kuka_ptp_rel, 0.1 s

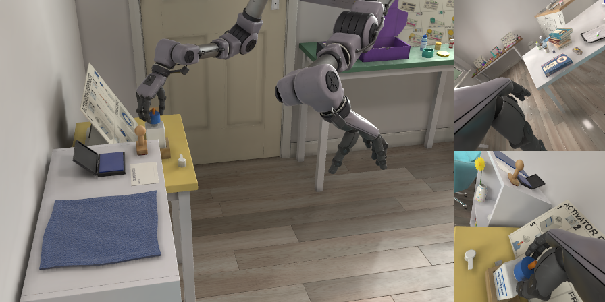R joints 1 22 99 22 -62 0, 488 -390 890, -1 -1 -100, 100 6 -1, 50, tips 15 14 124, 23 79 125, 5 79 126, -11 40 66, -27 37 59. L joints 66 7 20 -22 -113 137, 589 424 1050, 2 0 -100, 84 -55 2, 96, tips 15 12 123, 26 -105 124, 5 -106 125, -16 -106 122, -40 -102 103. Torso joints 643. Base. Camera 1532 889 1649, -65 -59 -48, -67 74 -1

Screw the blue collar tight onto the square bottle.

R: PTP_REL {A1 2.25, A2 2.46, A3 -2.78, A4 10.11, A5 -2.92, A6 -13.78}
R: GRIP(49.9)
